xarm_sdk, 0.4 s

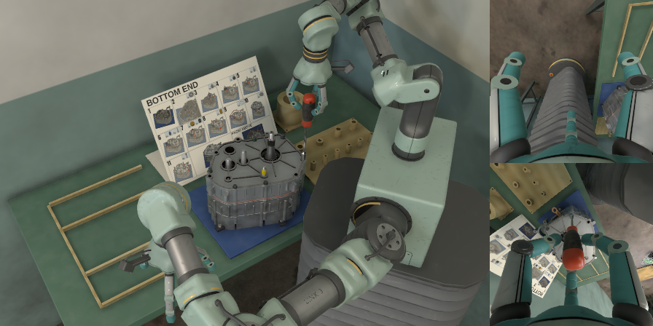R 290 -208 379, 1 0 -100, 15 99 0, 36, tips 0 -26 147, 22 13 147, -22 13 146. L 409 369 312, 0 0 -100, 98 -19 0, 142, tips 0 82 146, 71 -41 147, -71 -41 147. Base. Camera 53 927 1295, 24 -67 -70, -94 -35 0
right.set_servo_cartesian([290.5, -207.8, 378.7, 180.0, 0.4, 171.1])
right.set_gripper_position(218)
right.move_thumb(0.0, -26.5, 146.8)
right.move_index(22.5, 13.4, 146.5)
right.move_middle(-22.5, 13.2, 146.4)
left.set_servo_cartesian([408.8, 368.7, 312.1, 179.8, 0.2, 78.9])
left.set_gripper_position(850)
left.move_thumb(0.0, 81.7, 146.4)
left.move_index(70.6, -40.9, 146.8)
left.move_middle(-71.4, -41.3, 146.8)
base.move(0.0, 0.0, 0.0)

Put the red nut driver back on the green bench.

right.set_servo_cartesian([290.5, -207.5, 390.2, 180.0, 0.3, 171.2])
right.set_gripper_position(223)
right.move_thumb(0.0, -25.8, 146.2)
right.move_index(22.9, 13.5, 146.6)
right.move_middle(-23.0, 13.4, 146.6)
left.set_servo_cartesian([408.6, 368.9, 312.1, 179.8, 0.2, 78.9])
left.move_thumb(0.0, 81.7, 146.8)
left.move_index(70.5, -40.8, 146.8)
left.move_middle(-71.1, -40.8, 146.7)
base.move(0.0, -0.1, 0.0)
